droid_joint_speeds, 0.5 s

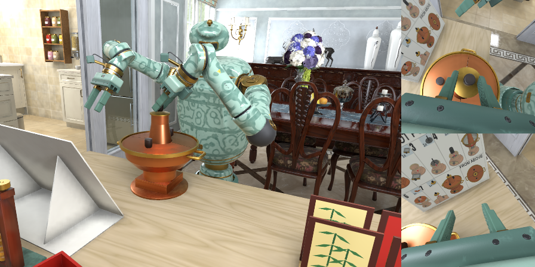R joints 129 20 -104 92 -125 87 -132, 634 -66 1043, 57 1 -82, 1 -100 0, 55. L joints 76 37 -27 110 133 -123 33, 516 141 1065, 20 -63 -75, -95 -31 1, 40. Torso joints 223. Base. Camera 1098 810 1234, -73 -62 -28, -66 75 5

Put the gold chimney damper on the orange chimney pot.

[0.00, 0.00, 0.00, 0.00, 0.00, 0.00, 0.00, 0.50, 0.34, -0.01, -0.11, -0.05, 0.22, -0.06, 0.23, 0.64, 0.000, 0.000, 0.000, 0.000]
